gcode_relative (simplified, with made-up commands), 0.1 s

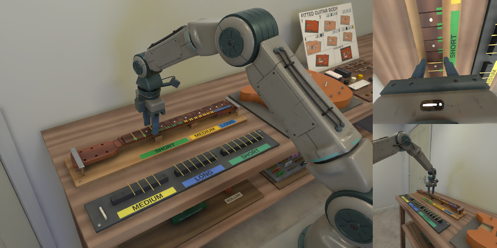R 671 125 59, 1 0 -100, -100 0 -1, 46. Base. Camera -46 468 650, 67 -45 -59, -54 -84 3

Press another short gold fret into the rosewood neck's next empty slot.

G91 G1 X0.6 Y0.2 Z-4.3 A0.0 B0.0 C0.0 S36.4
